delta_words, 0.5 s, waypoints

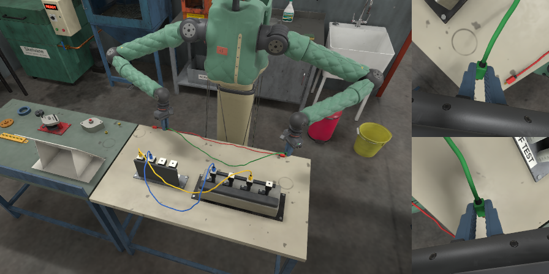R -266 1120 1161, -1 97 -24, -64 -20 -74, 15. L 415 1111 943, -9 99 -14, -33 11 94, 15. Base. Camera 2147, -2 72 69, 100 2 0

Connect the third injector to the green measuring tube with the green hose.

R right 5 up 55 near 117 tipnear 23 cw 15 tipright 20 close 15 L left 167 up 59 near 58 tipnear 13 ccw 8 tipleft 28 close 15 B500500500
